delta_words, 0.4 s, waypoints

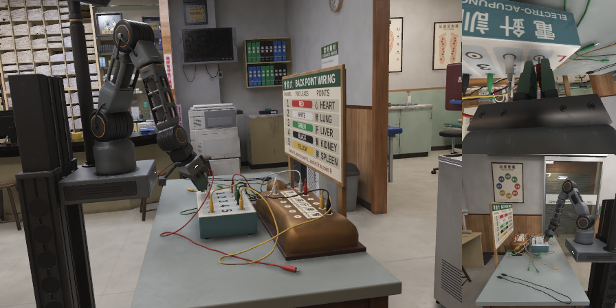R -108 285 1129, 42 87 26, -52 0 86, 11. Base. Camera 390, -1 16 99, 100 6 0

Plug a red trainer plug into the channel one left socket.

R down 4 tipaway 0 close 11 B500500500
